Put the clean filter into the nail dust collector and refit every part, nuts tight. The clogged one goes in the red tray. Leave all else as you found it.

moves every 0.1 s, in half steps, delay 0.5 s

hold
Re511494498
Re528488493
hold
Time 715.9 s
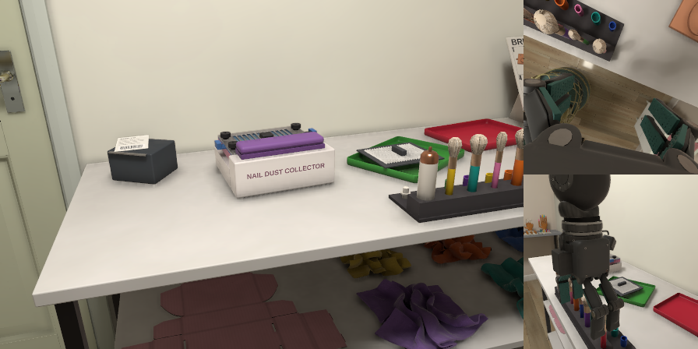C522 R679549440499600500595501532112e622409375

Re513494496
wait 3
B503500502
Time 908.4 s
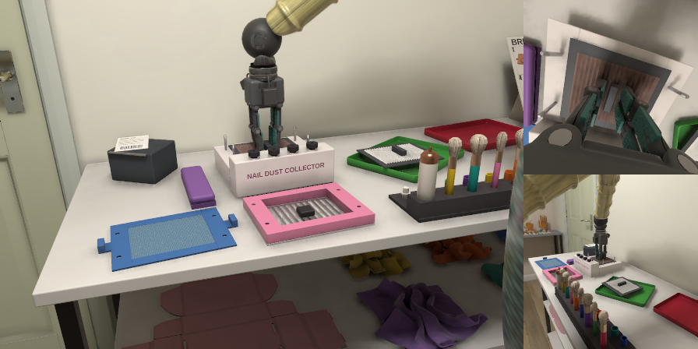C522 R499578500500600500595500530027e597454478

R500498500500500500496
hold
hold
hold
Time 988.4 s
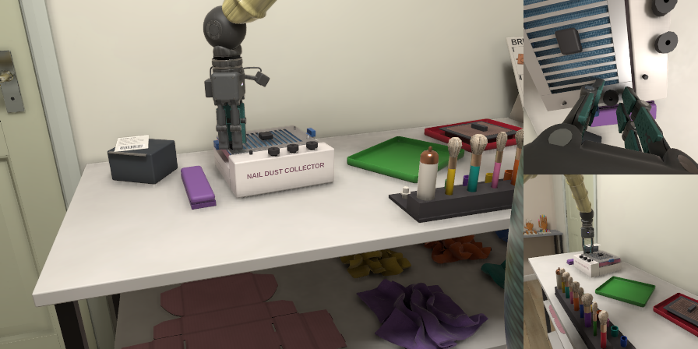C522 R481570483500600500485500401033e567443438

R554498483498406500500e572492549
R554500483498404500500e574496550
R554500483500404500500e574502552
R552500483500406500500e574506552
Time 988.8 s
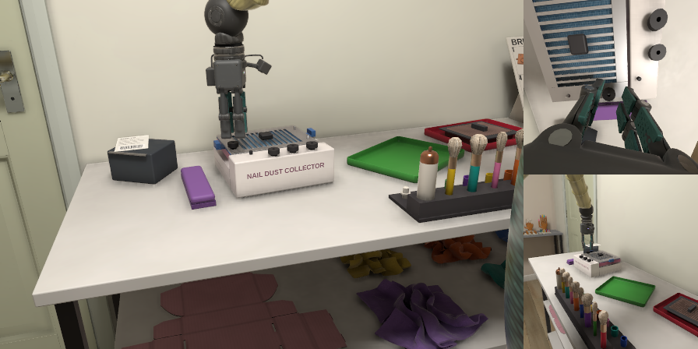C522 R484563482500600500503500400040e576438441

R554500483498406498500e572510549
R554502483498404498500e571514547
R552502483500406500500e571518545
R548506482500416500500e564522542
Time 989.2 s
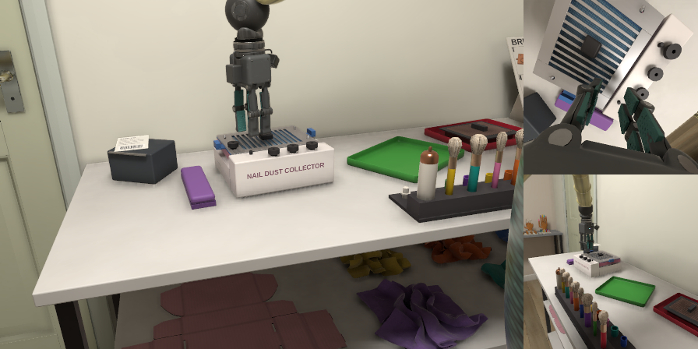C522 R497563478499600500575501434040e592437451

R533512488498442498500
R515516495498470498500
R502512498500488500500
hold
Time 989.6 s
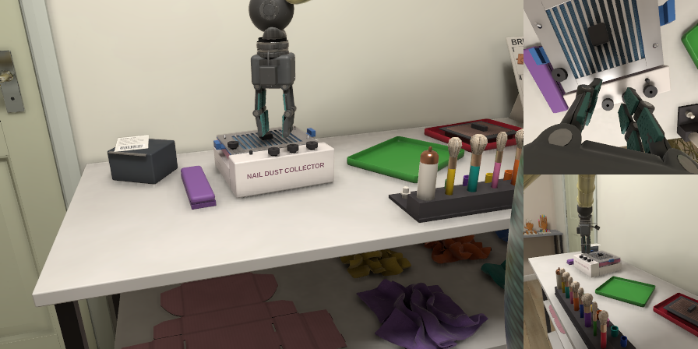C522 R507563475500600500600500491040e608439462

hold
hold
hold
R501508496500500500491
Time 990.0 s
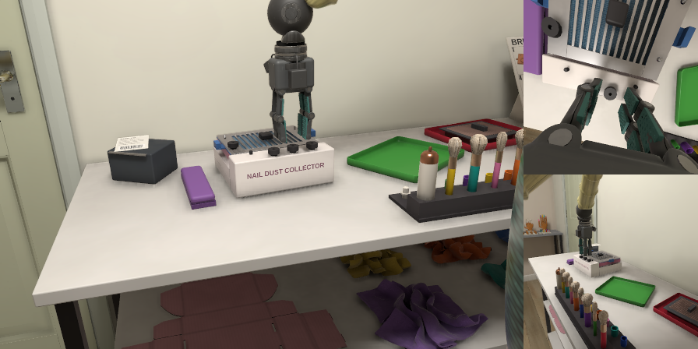C522 R513566473500600500596500529040e613443466

R501518494
R501522496
R500520500
R500512500
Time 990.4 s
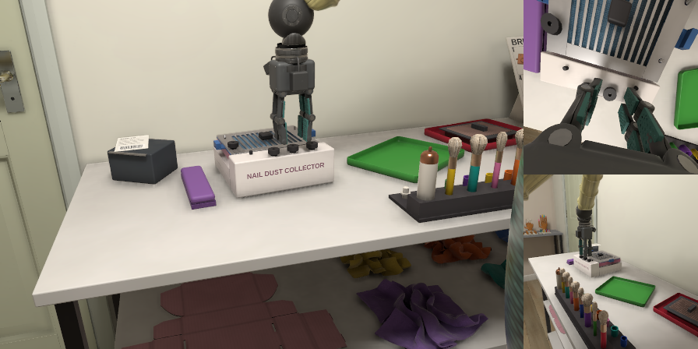C522 R513566473500600500596500529040e613443466

hold
hold
R500500498500500500488
hold
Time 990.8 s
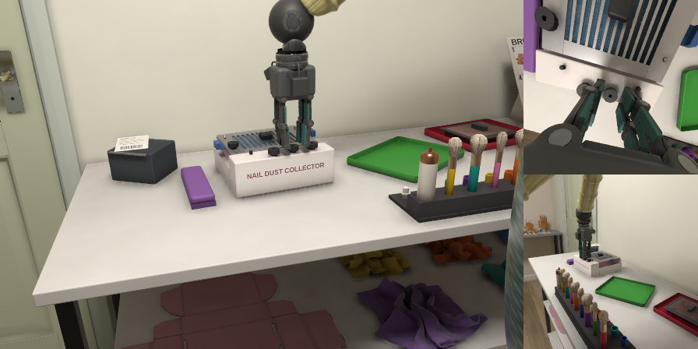C522 R513570472500600500596500529031e612444466

hold
hold
hold
hold
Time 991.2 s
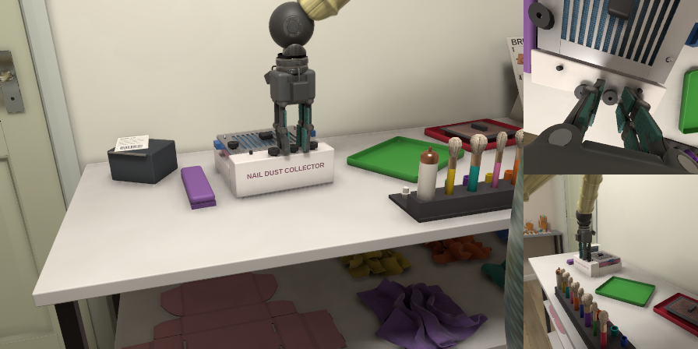C522 R513571472500600500596500529031e611444466

R498486500e506498501
R498472502500498500500e512496500
R501466506500486500500e520498504
R502470513500468500500e524508514
R502482525500440500500e529528532
R502494533500414498500e531548542
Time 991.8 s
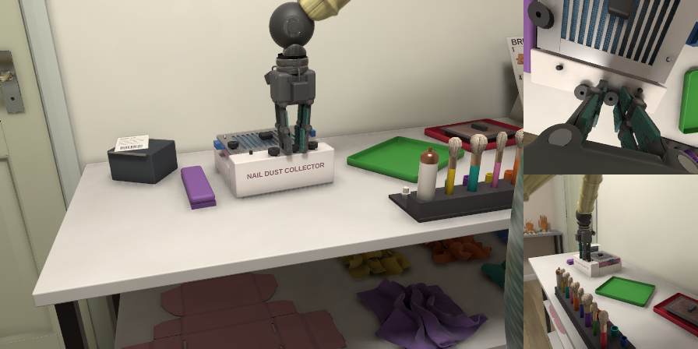C522 R513570472500600500596500529022e612444467

R503500539500404500500e533556544
R505500540500404500500e531554542
R504500537500404500500e526550537
R502502537500402500500e523548532
